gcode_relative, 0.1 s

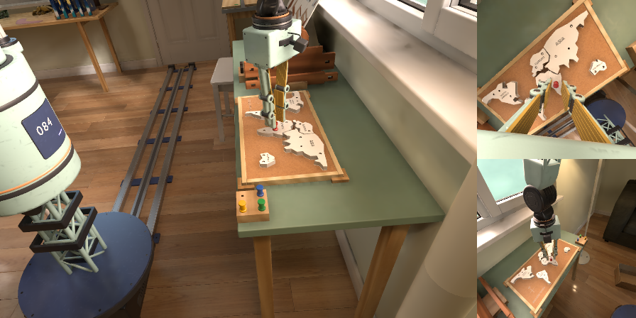R 739 39 74, 0 0 -100, -72 -69 0, 28. Camera 660 -680 504, -4 78 -62, 99 -3 -10

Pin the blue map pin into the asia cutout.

G91 G1 X-3.8 Y-13.9 Z4.8 A0.0 B-0.1 C-0.2 S27.9
